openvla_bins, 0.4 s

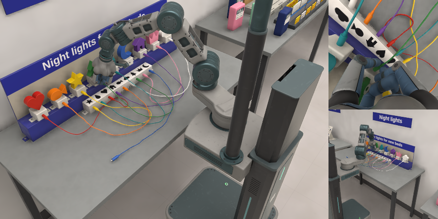R -300 -124 1544, -26 64 72, -62 46 -63, 3, tips 0 -22 156, -16 0 128, 0 0 146, 22 0 96. Base. Camera 1056, 0 -74 -67

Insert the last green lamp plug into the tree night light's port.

128 128 128 128 128 128 3 128 102 133 128 128 128 128 129 129 128 128 128 128 128 128
